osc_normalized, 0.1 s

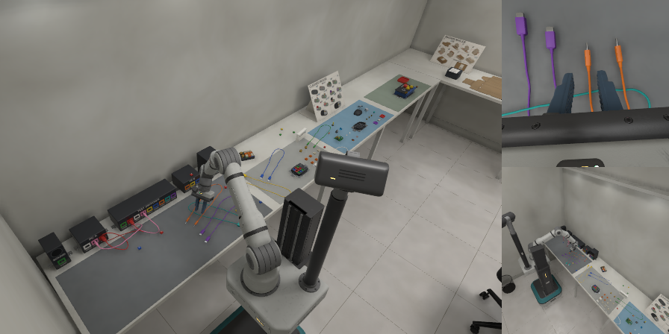R -27 -539 81, 39 15 -91, 37 -93 0, 29. Base. Camera 617 432 1419, -54 -52 -66, -72 69 6

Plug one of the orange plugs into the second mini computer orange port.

[0.033, 0.002, -0.055, 0.000, 0.000, 0.000, 0.57, 0.000, 0.000, 0.000]
